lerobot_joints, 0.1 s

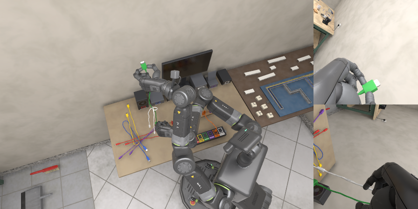R joints 106 6 -76 108 35 -111 14, 488 15 353, 65 -61 -45, 68 73 -1, 16, tips 15 25 124, 15 69 125, 6 44 74, -10 41 66, -22 39 60. L joints 136 -4 -47 39 37 -80 119, 580 -12 779, 74 -66 -14, -66 -75 7, 8, tips 22 -30 107, 18 -61 109, 7 -45 63, -10 -43 56, -22 -42 51. Torso joints 248. Base. Camera 223 415 1461, 28 -39 -88, -85 -53 -4
{"right_j1.pos": 106.5, "right_j2.pos": 6.0, "right_j3.pos": -76.2, "right_j4.pos": 108.3, "right_j5.pos": 35.4, "right_j6.pos": -110.6, "right_j7.pos": 13.5, "right_grip.pos": 17, "right_thumb_x.pos": 15.1, "right_thumb_y.pos": 24.9, "right_thumb_z.pos": 124.5, "right_index_x.pos": 15.0, "right_index_y.pos": 68.6, "right_index_z.pos": 125.2, "right_middle_x.pos": 6.3, "right_middle_y.pos": 43.8, "right_middle_z.pos": 74.4, "right_ring_x.pos": -9.9, "right_ring_y.pos": 40.5, "right_ring_z.pos": 66.4, "right_little_x.pos": -21.7, "right_little_y.pos": 39.3, "right_little_z.pos": 60.0, "left_j1.pos": 136.5, "left_j2.pos": -4.1, "left_j3.pos": -47.1, "left_j4.pos": 39.2, "left_j5.pos": 36.6, "left_j6.pos": -79.9, "left_j7.pos": 118.6, "left_grip.pos": 8, "left_thumb_x.pos": 22.1, "left_thumb_y.pos": -30.2, "left_thumb_z.pos": 107.3, "left_index_x.pos": 18.0, "left_index_y.pos": -60.9, "left_index_z.pos": 108.7, "left_middle_x.pos": 6.7, "left_middle_y.pos": -44.6, "left_middle_z.pos": 63.1, "left_ring_x.pos": -10.3, "left_ring_y.pos": -42.8, "left_ring_z.pos": 55.7, "left_little_x.pos": -21.9, "left_little_y.pos": -41.7, "left_little_z.pos": 50.8, "t1.pos": 248.2, "forward.pos": 0.0, "left.pos": 0.0, "turn_left.pos": 0.0}

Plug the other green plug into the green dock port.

{"right_j1.pos": 112.1, "right_j2.pos": 1.1, "right_j3.pos": -80.8, "right_j4.pos": 97.9, "right_j5.pos": 39.0, "right_j6.pos": -106.1, "right_j7.pos": 16.2, "right_grip.pos": 17, "right_thumb_x.pos": 15.2, "right_thumb_y.pos": 24.7, "right_thumb_z.pos": 124.7, "right_index_x.pos": 15.1, "right_index_y.pos": 69.3, "right_index_z.pos": 125.2, "right_middle_x.pos": 6.2, "right_middle_y.pos": 43.6, "right_middle_z.pos": 74.7, "right_ring_x.pos": -9.9, "right_ring_y.pos": 40.1, "right_ring_z.pos": 66.1, "right_little_x.pos": -21.5, "right_little_y.pos": 39.3, "right_little_z.pos": 60.1, "left_j1.pos": 136.2, "left_j2.pos": -4.0, "left_j3.pos": -47.1, "left_j4.pos": 39.6, "left_j5.pos": 36.6, "left_j6.pos": -80.0, "left_j7.pos": 118.7, "left_grip.pos": 0, "left_thumb_x.pos": 21.7, "left_thumb_y.pos": -46.2, "left_thumb_z.pos": 98.8, "left_index_x.pos": 20.9, "left_index_y.pos": -44.9, "left_index_z.pos": 99.7, "left_middle_x.pos": 6.7, "left_middle_y.pos": -44.7, "left_middle_z.pos": 63.0, "left_ring_x.pos": -10.6, "left_ring_y.pos": -42.3, "left_ring_z.pos": 56.2, "left_little_x.pos": -21.5, "left_little_y.pos": -41.7, "left_little_z.pos": 50.8, "t1.pos": 249.5, "forward.pos": 0.0, "left.pos": 0.2, "turn_left.pos": 0.0}
